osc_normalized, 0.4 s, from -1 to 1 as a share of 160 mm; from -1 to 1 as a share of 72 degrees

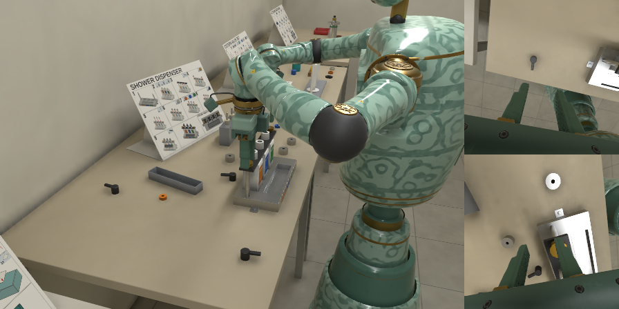R 421 -166 172, 0 0 -100, -100 10 0, 39. L 350 339 270, 0 0 -100, 1 -100 0, 39. Base. Camera 124 1206 730, 26 -86 -45, -96 -29 0

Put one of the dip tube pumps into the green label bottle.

[0.451, -0.433, -0.014, -0.003, -0.006, 0.033, 0.29, 0.000, 0.000, 0.000, 0.000, 0.000, 0.000, 0.29, 0.000, 0.000, 0.000]
